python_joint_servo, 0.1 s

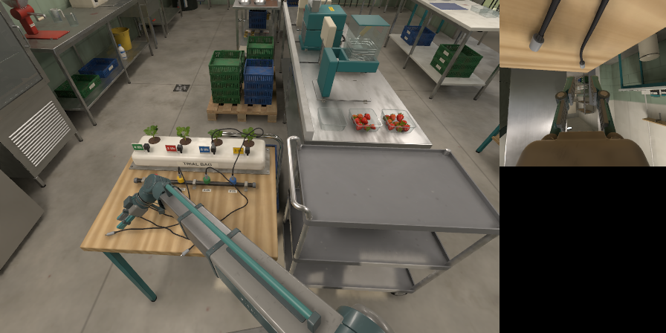R joints -34 77 137 126 51 -63 95, 600 566 65, -13 74 -65, -98 -18 0, 26. Torso joints 691. Base. Camera 35 158 882, 69 -11 -72, -15 -99 0
arm.servo_j([-0.599, 1.338, 0.137, 0.126, 0.886, -1.103, 1.663])
arm.gripper.move(0.026)
torso.move(0.691)
base.move(0.000, 0.000, 0.000)

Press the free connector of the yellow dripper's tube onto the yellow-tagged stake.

arm.servo_j([-0.603, 1.336, 0.138, 0.127, 0.885, -1.099, 1.665])
